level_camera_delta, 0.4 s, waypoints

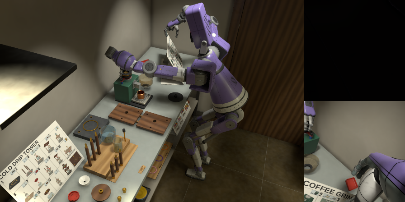R 161 930 1938, 0 100 0, -97 0 25, 61, tips 15 9 125, 24 84 125, 7 85 126, -10 41 66. L -181 1081 1647, 1 100 0, -66 0 -75, 88, tips 15 6 125, 23 -96 126, 7 -99 126, -10 -40 66. Base. Camera 1313, 0 64 77, 100 -1 0

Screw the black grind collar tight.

R500500499500500500499t500500500i500500500r500500500 L499501500500479501507t500504499i500494499m500496499r500500500 B500500500
